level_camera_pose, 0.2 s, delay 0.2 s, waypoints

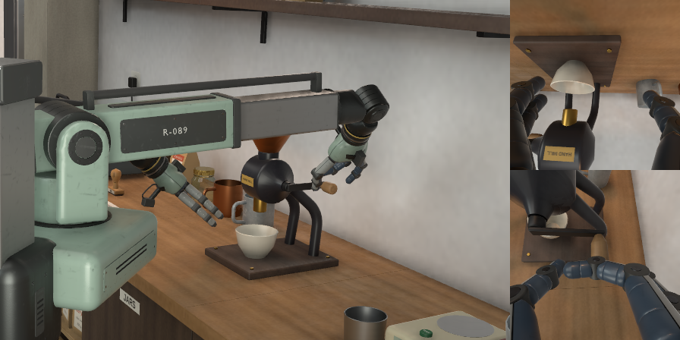R 192 400 1814, -19 77 61, 83 -21 52, 36, tips 0 -43 146, 12 -20 118, -12 41 147. L -94 502 1879, 65 68 33, -46 0 89, 114, tips 0 66 146, 12 -65 147, -12 -66 147. Camera 625, 1 21 98, 100 -5 0
R548600703481577561583479552036t500500500i500500500m500500500 L477625720565568533454500589114t500500500i500500500m500500500

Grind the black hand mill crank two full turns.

R546608710481577561583479552033t500503499i500499492 Lt500499500
